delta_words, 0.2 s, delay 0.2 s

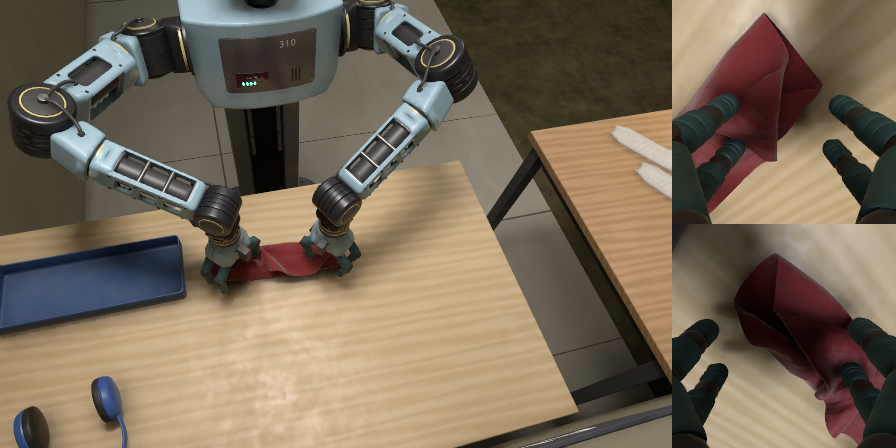R -152 913 426, 0 100 0, 54 0 84, 87, tips 18 -52 131, 19 51 131, -19 51 131, -19 -52 131. L 52 913 455, 0 100 0, 84 0 -54, 60, tips 18 38 131, 19 -38 131, -19 -38 131, -19 38 131. Base. Camera 964, 6 86 51, 100 -7 0

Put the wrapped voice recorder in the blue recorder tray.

R right 1 up 19 away 1 ccw 6 open 1t500499500i500501500m500501500r500499500 L right 1 up 15 away 1 cw 2 open 1t500501500i500499500m500500500r500501500
